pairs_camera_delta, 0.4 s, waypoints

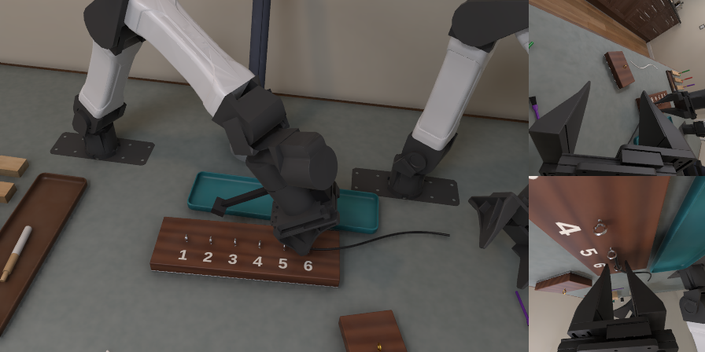R 59 109 838, 51 66 56, 10 -69 72, 24. L 331 118 718, -71 69 -13, -69 -72 -7, 75. Camera 702, 2 -72 -70

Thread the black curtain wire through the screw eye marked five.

R: position x=+0 y=+0 z=+0 rotation rx=+0.1 ry=+0.2 rz=+0.2 grip=-2 | L: position x=+0 y=+0 z=+0 rotation rx=+0.0 ry=-0.1 rz=+0.0
